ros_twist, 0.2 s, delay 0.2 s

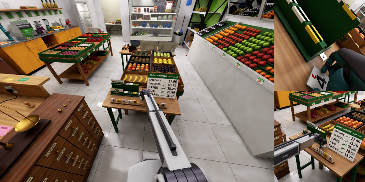R 810 121 1, 3 -8 -100, 97 24 1, 16, tips 17 22 105, 17 73 105, 7 33 76, -8 29 69, -17 30 61. Base. Camera 37 173 838, 73 1 -68, 2 -100 0

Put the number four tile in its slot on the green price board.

twist: {linear: {x: -0.040, y: 0.007, z: 0.001}, angular: {x: 0.13, y: 0.01, z: -0.37}}
gripper: {position: 0.001}
thumb: {thumb_x: 0.000, thumb_y: 0.000, thumb_z: 0.000}
index: {index_x: 0.000, index_y: 0.000, index_z: 0.000}
middle: {middle_x: 0.000, middle_y: 0.000, middle_z: 0.000}
ring: {ring_x: 0.000, ring_y: 0.000, ring_z: 0.000}
little: {little_x: 0.000, little_y: 0.000, little_z: 0.000}
cmd_vel: {linear: {x: 0.000, y: 0.000}, angular: {z: 0.00}}
